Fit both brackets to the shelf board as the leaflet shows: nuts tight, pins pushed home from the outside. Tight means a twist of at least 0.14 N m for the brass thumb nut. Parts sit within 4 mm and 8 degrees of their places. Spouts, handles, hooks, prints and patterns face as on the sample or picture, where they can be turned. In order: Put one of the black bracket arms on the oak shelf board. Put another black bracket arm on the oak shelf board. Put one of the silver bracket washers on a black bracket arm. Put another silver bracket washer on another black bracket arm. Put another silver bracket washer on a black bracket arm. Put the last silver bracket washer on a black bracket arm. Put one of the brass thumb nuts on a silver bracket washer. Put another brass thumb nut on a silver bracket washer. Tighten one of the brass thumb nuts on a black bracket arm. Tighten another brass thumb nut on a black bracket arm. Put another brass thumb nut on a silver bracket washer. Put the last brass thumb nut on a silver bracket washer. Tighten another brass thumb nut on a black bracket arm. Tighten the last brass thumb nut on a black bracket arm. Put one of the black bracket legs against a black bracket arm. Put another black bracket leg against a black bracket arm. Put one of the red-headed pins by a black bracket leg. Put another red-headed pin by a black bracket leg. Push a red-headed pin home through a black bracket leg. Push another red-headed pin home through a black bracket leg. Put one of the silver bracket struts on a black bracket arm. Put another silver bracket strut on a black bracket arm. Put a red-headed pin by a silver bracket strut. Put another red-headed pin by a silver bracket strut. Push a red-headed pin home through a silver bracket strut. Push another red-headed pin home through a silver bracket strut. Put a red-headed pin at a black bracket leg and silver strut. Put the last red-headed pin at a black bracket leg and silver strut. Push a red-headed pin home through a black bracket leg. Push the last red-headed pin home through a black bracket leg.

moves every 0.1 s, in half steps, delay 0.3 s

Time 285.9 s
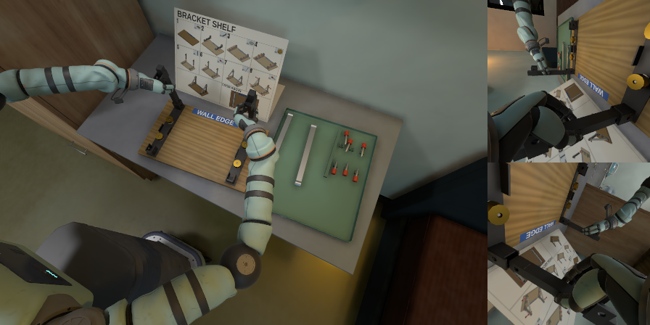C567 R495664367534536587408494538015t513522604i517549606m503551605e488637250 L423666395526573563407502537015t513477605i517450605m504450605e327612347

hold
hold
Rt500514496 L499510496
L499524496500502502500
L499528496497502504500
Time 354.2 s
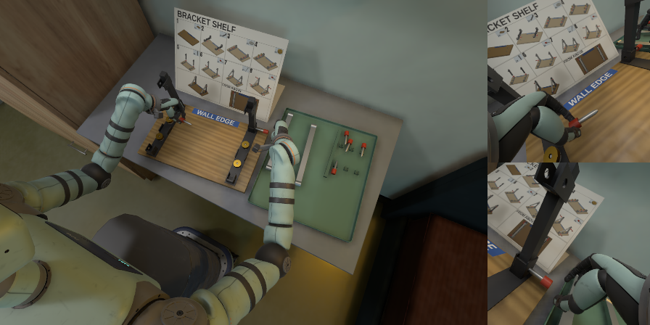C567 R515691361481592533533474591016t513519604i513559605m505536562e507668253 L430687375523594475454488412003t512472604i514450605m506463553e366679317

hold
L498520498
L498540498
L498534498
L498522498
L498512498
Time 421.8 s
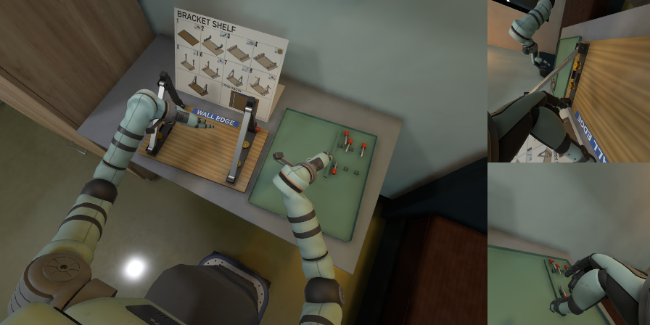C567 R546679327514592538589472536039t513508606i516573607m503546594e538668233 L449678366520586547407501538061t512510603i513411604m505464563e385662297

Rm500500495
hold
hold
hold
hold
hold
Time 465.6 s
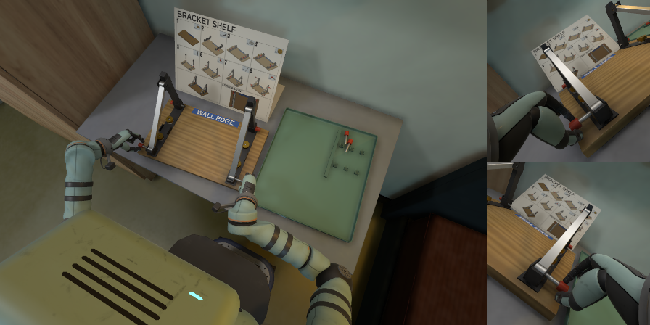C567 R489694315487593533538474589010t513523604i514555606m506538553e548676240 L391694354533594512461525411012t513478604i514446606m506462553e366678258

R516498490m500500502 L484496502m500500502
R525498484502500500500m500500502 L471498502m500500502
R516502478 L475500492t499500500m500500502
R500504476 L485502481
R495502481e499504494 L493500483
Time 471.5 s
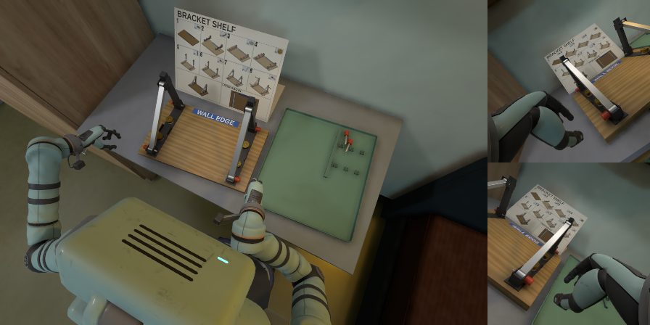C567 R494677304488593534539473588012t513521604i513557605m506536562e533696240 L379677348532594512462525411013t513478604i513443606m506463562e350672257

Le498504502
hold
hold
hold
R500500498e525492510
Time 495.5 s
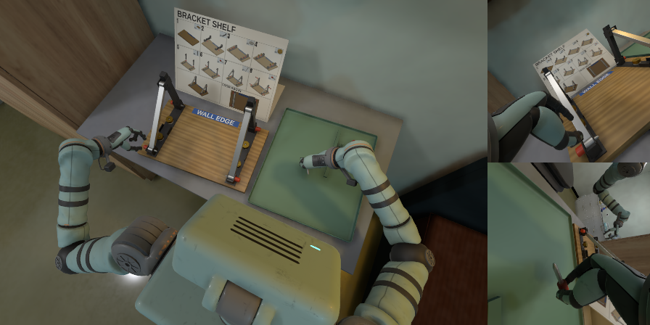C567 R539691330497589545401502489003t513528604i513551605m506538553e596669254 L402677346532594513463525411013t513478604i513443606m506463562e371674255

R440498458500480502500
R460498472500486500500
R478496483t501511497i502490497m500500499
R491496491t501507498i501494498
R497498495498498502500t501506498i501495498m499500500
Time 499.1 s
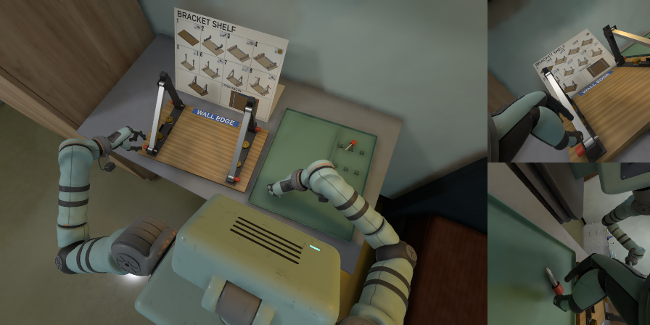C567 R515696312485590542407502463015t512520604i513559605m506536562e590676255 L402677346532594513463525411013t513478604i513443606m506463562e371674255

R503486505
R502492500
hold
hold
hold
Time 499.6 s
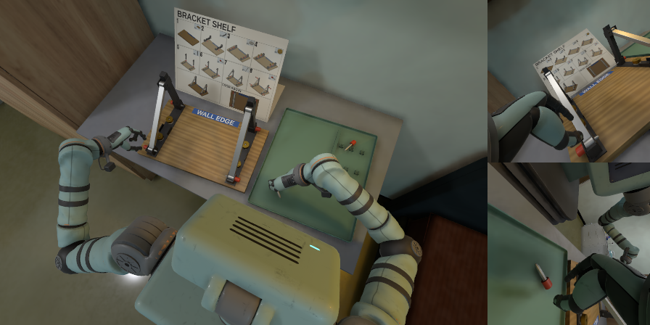C567 R516690314485590541407502463015t512520604i513559605m506536562e591671258 L402677346532594513463525411013t513478604i513443606m506463562e371674255

hold
R525498510502514500500
R549498522502526500500
R561498528500532500500
R566498532500534500500
R568498533502536500500
R568498533502536500500e514504478
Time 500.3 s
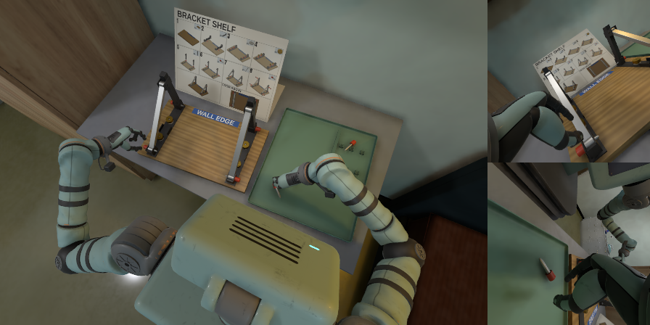C567 R521689317489590543404502472015t512520604i513559605m506536562e594671256 L402677346532594513463525411013t513478604i513443606m506463562e371674255

R566496532502536500500e509504483
R566498532502536500500
R566498532502534500500
R568496533502536500500
R568496533500536500500
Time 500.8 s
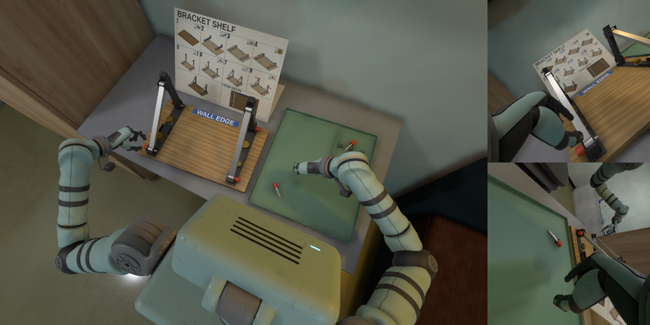C567 R540689327503589545400501505015t512520604i513559605m506536562e598670250 L402677346532594513463525411013t513478604i513443606m506463562e371674255

R566498534500536500500
R566496534502536498500
R566496532502536498500
R568498533502534500500
R566498534502534500500
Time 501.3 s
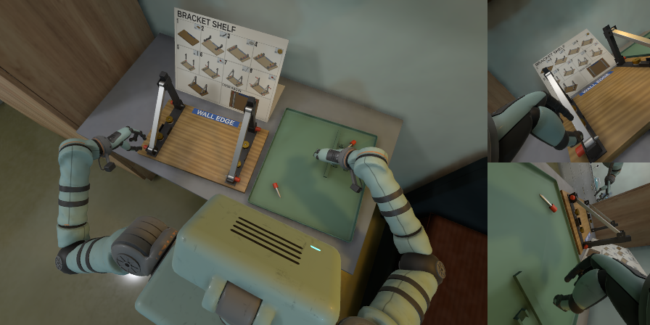C567 R558690337517590541407501538015t512520604i513559605m506536562e601669248 L402677346532594513463525411013t513478604i513443606m506463562e371674255

R564496534502536498500
R562496532502534498500
R549496524502526500500
R534496515502518500500
R521496509500510498500
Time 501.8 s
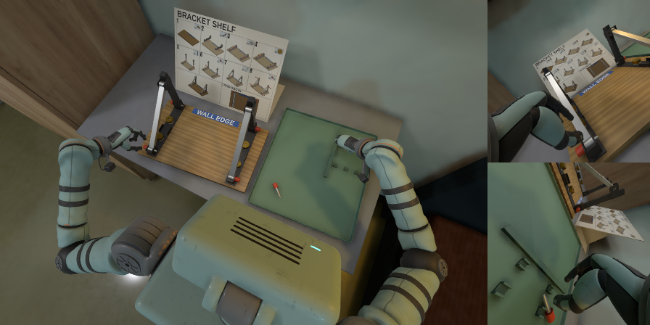C567 R577690347530589534425501566015t512520604i513559605m506536562e601667250 L402677346532594513463525411013t513478604i513443606m506463562e371674255

R510498503500504498500
hold
hold
hold
hold
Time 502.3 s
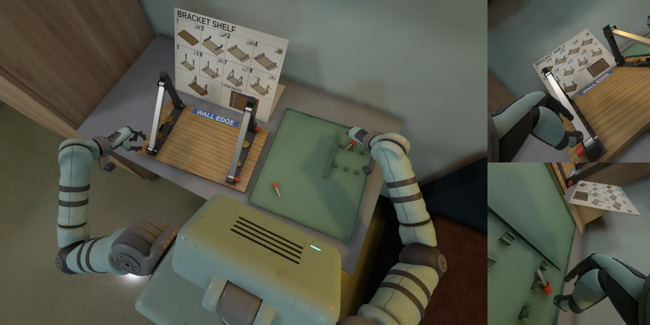C567 R586690351535589529436500577015t512520604i513559605m506536562e600665252 L402677346532594513463525411013t513478604i513443606m506463562e371674255

hold
R506516503499500504500
R511536508497498506500
R509540505
R504532501
R500520498
R500508498
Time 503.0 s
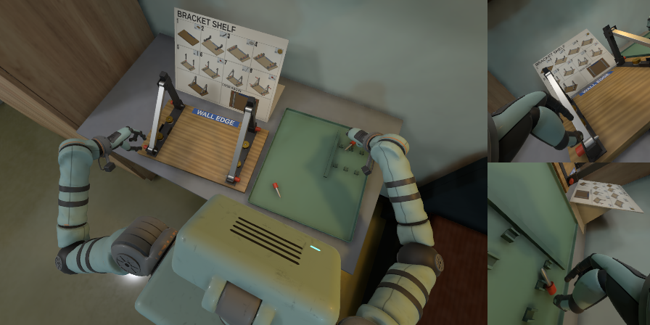C567 R587694352533590528435500576015t512520604i513559605m506536562e599667253 L402677346532594513463525411013t513478604i513443606m506463562e371674255

hold
hold
R501498496t501503500i500497500
Rt500505500i500495500
hold
Rt500504500i500495500
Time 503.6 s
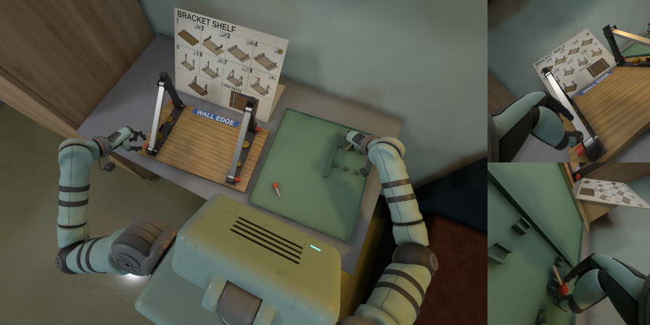C567 R587700353533590528435500576015t512520604i513559605m506536562e598669253 L402677346532594513463525411013t513478604i513443606m506463562e371674255

Rt500504500i500495500
Rt500504500i500495500
Rt500504500i500495500
Rt500502499i500497499
Rt501507498i502492497m500500498
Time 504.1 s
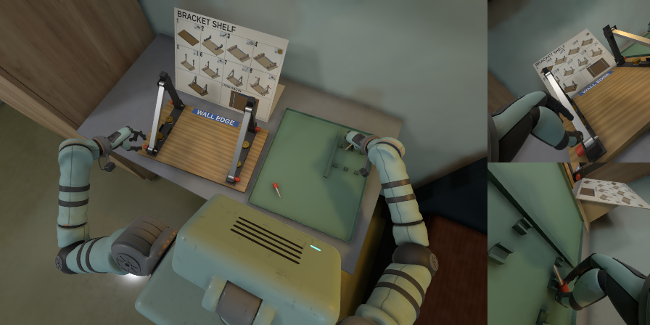C567 R587700353533590528435500576007t513525604i513553605m506536562e598669252 L402677346532594513463525411013t513478604i513443606m506463562e371674255

Rt501512496i502488495m500500497
Rt501513495i502487495
Rt501513496m500500497
Rm500500497
hold
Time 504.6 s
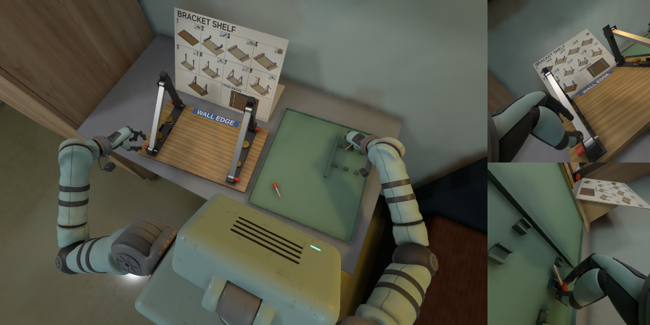C567 R587700353533590528435500576004t513527604i513550605m506536561e598669252 L402677346532594513463525411013t513478604i513443606m506463562e371674255

Rm500500497
R502494498
R500472498
R499454492500504500500m500500498
R497458469500514500500e513498484
R492470444500524500500
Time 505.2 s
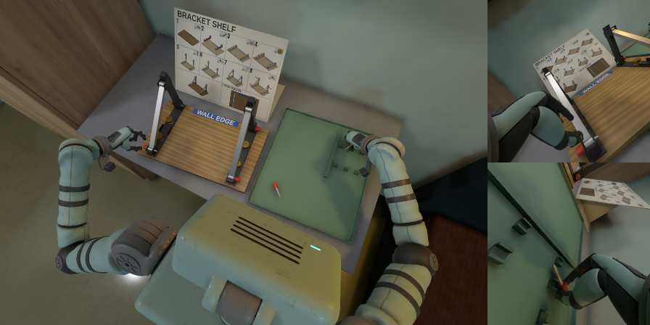C567 R587700353533590528435500576003t513527604i513550605m506537556e598669252 L402677346532594513463525411013t513478604i513443606m506463562e371674255

R492484432500532500500m500501498
R491492428500534500500
R489496427500534500500
R489496425500534500500
R491496428500534500500
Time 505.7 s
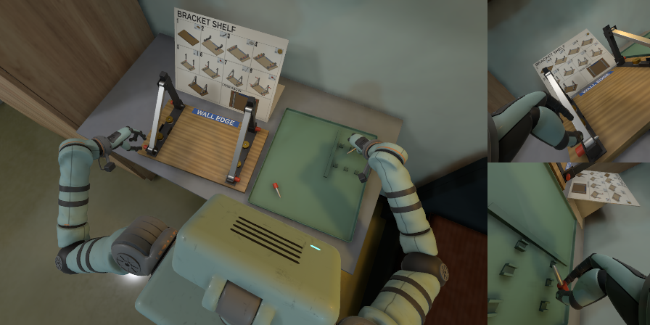C567 R586691343538590523448500586003t513527604i513550605m506537554e602669246 L402677346532594513463525411013t513478604i513443606m506463562e371674255

R492496432500534502500
R494496444500526502500
R496498461498518500500
R497498477498512500500
R498498490
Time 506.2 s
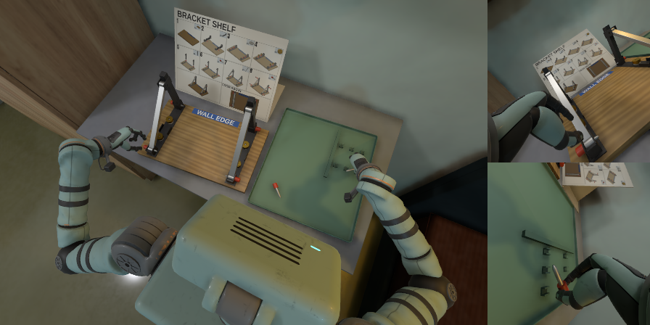C567 R584691323543590511478499597004t513527604i513550605m506538553e605672235 L402677346532594513463525411013t513478604i513443606m506463562e371674255

hold
R501498496
hold
hold
B499500500
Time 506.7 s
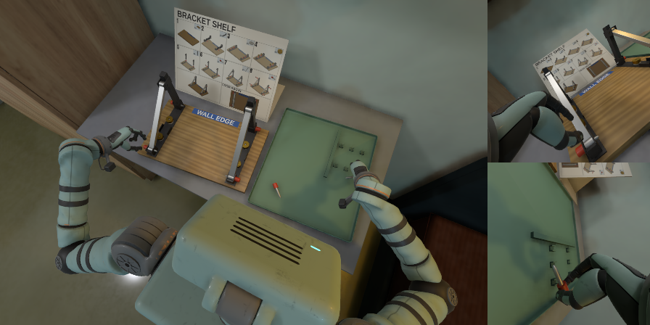C567 R583691318543590506487500599004t513527604i513550605m506538553e606673233 L402677346532594513463525411013t513478604i513443606m506463562e371674256

B490500500
B476499500
B463498500
B458498500
B463499500
B477499500
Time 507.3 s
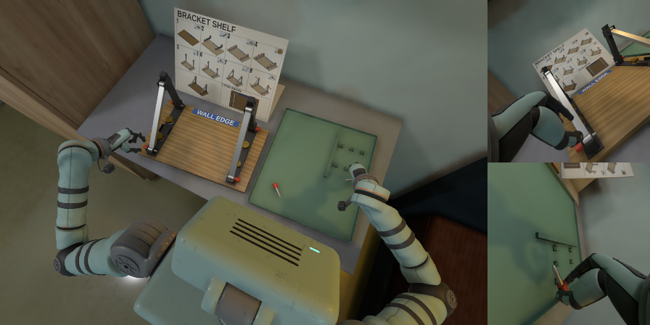C567 R582692315543590505487501599004t513527604i513550605m506538553e604673229 L400678343532594512463524411013t513478604i513443606m506463562e368674251

hold
hold
hold
hold
hold
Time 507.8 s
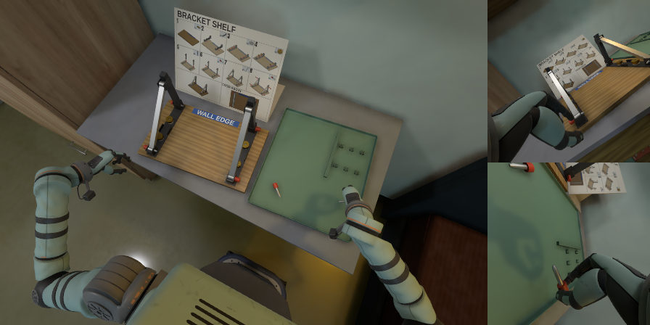C567 R574690298544590507487499599004t513527604i513550605m506538553e597673215 L392676326533594513463526411013t513478604i513443606m506463562e362674237

hold
hold
hold
hold
hold
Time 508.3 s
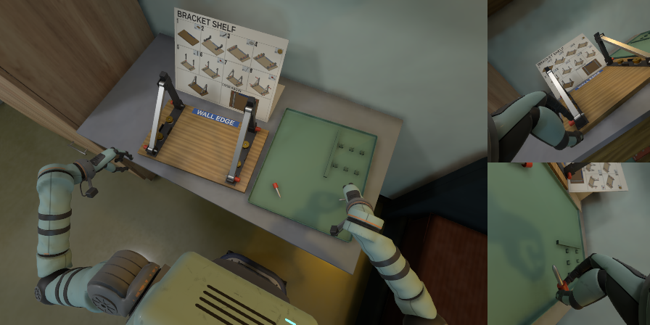C567 R575690299543590506487500599004t513527604i513550605m506538553e597673215 L393677328532594513463525411013t513478604i513443606m506463562e362674237

R497496493
R495496493
hold
hold
hold
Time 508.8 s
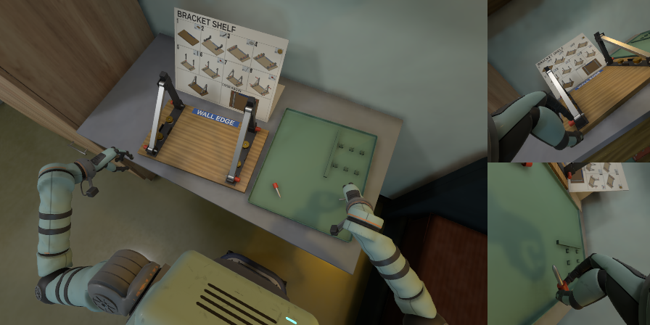C567 R575691300543590506487500599004t513527604i513550605m506538553e597673215 L393677328532594513463525411013t513478604i513443606m506463562e362674238

hold
hold
R500518498
R500538498
R500536498
R501524496
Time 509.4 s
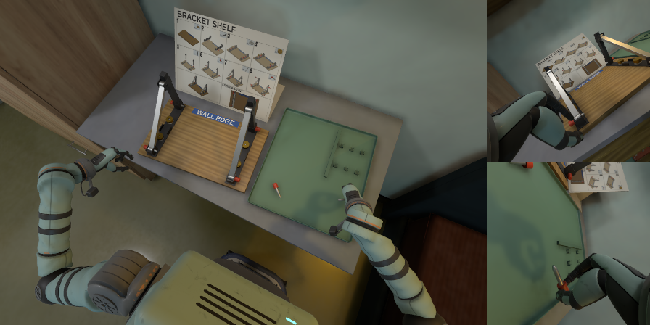C567 R574691299543590506487500599004t513527604i513550605m506538553e597673215 L393677328532594513463525411013t513478604i513443606m506463562e362674238

R500512498
R500506498
hold
hold
hold
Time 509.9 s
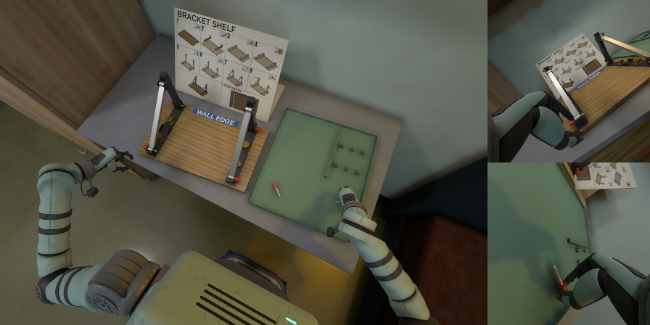C567 R574699299543590506487500599004t513527604i513550605m506538553e596677213 L393677328532594513463525411013t513478604i513443606m506463562e362674238

Rt501507498i501494498
Rt501500500i500499500
Rt500499500i500501500
R500498498t500498500i500501500
Rt500498500i500502500
Rt500497500i500503500
Rt500494500i500506500m500499504
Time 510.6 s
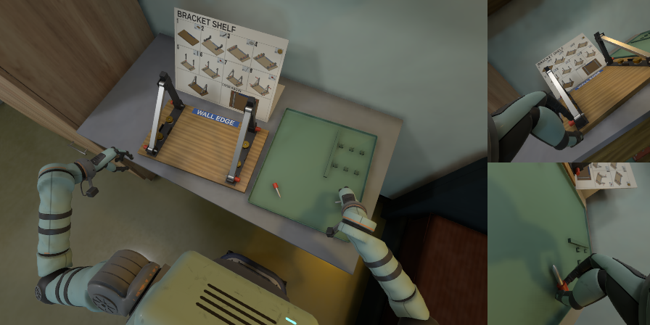C567 R574699299543590506487500599006t513526604i513551605m506538553e596677212 L393677328532594513463525411013t513478604i513443606m506463562e362674238

Rt500495500i500506500m500500505
Rm499500505
Rm499500505
Rm500500504
Rm500500502
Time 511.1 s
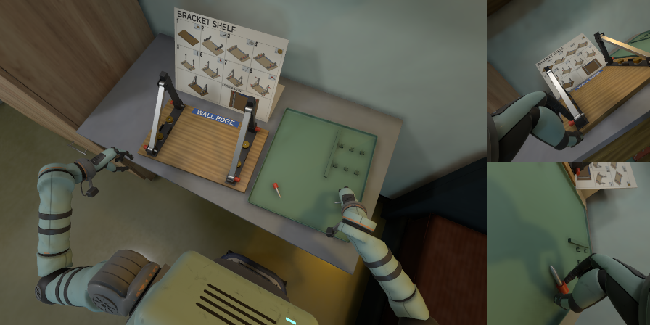C567 R574699299543590506487500599014t513520604i513557605m506537556e596677212 L393677328532594513463525411013t513478604i513443606m506463562e362674238

R498492498m500500502
R494484497
R492478497
R493476495m500500501
R497470493
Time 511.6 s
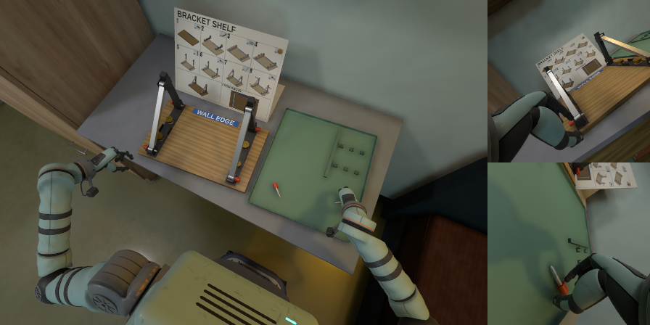C567 R574699299543590506487500599016t513519604i513559605m505537561e596677213 L393677328532594513463525411013t513478604i513443606m506463562e362674238

R507462493
R511466494
R509478495
R505488497
hold
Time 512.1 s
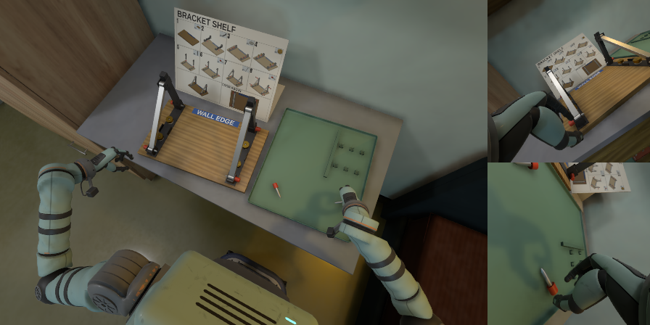C567 R573692298543590506487500599016t513519604i513559605m505537562e597674214 L393677328532594513463525411013t513478604i513443606m506463562e362674238

hold
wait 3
R502496498499500506500 L531496495500506502500t500502500i500498500
R504496499498500512500 L564496492499512504500
R504498499498498514500 L587496489499516506500
R504498501500498516500 L599496485497518506500e496494538
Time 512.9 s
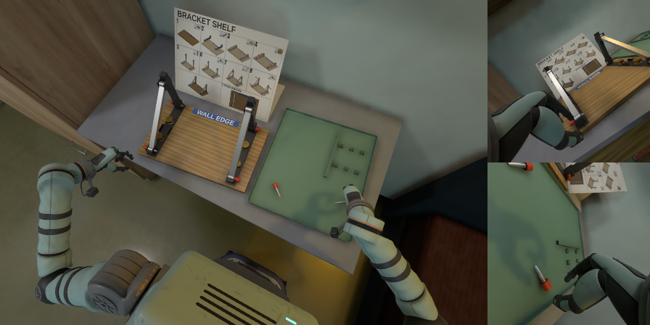C567 R574689298543590506487500599016t513519604i513559605m505537562e598672215 L393677328532594513463525411013t513478604i513443606m506463562e362674238

R504496501500500516500 L603496486497518506500e497494548
R504496499498500516500 L605496486499518506500e497488560
R502496498498500516500 L605496486497520506500e499484571
R502496500498500514500 L603496486497520506500
R504496501498498514500 L603494486499520506500
